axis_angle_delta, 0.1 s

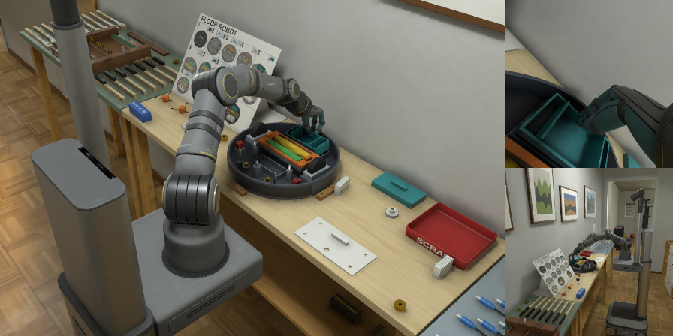R 639 200 68, 8 -7 -99, 100 -4 9, 0, tips 13 32 104, 18 42 106, 3 44 105. Base. Camera -392 -712 922, 53 61 -59, 76 -65 1

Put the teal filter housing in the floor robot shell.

position: -0.1 -0.1 -0.3; rotation: 0.44 0.90 0.00 2.1; thumb: 0.2 1.6 -0.6; index: -0.1 -1.0 -0.4; middle: 0.0 -0.4 -0.2
